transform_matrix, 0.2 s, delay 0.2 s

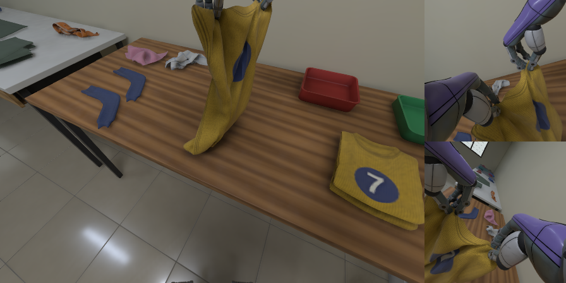R 657 -116 338, 12 12 -98, 67 72 17, 0, tips 19 44 121, 22 58 126, 6 56 126, -13 50 122. L 580 -7 338, 17 2 -99, -98 -13 -17, 0, tips 17 -49 120, 23 -61 127, 4 -55 125, -13 -50 122. Base. Head 0 52. Camera 186 0 436, 62 0 -78, 0 -100 0
right matrix: -0.733 0.669 0.122 0.657 0.680 0.723 0.125 -0.116 -0.005 0.174 -0.985 0.338; gripper: 0.000; thumb: 0.019 0.044 0.121; index: 0.022 0.058 0.126; middle: 0.006 0.056 0.126; ring: -0.013 0.050 0.122
left matrix: 0.127 -0.977 0.172 0.580 -0.992 -0.126 0.017 -0.007 0.005 -0.172 -0.985 0.338; gripper: 0.000; thumb: 0.017 -0.049 0.120; index: 0.023 -0.061 0.127; middle: 0.004 -0.055 0.125; ring: -0.013 -0.050 0.122
base: 0.000 0.000 0.000
head: -0.001 0.902

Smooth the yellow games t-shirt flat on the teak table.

right matrix: -0.623 0.741 0.251 0.686 0.782 0.596 0.183 -0.104 -0.014 0.310 -0.951 0.396; thumb: 0.022 0.078 0.100; index: 0.019 0.030 0.112; middle: 0.005 0.042 0.118
left matrix: -0.009 -0.952 0.306 0.632 -1.000 0.006 -0.010 0.019 0.008 -0.306 -0.952 0.396; thumb: 0.021 -0.079 0.101; index: 0.019 -0.029 0.112; middle: 0.005 -0.042 0.118
head: -0.002 0.902
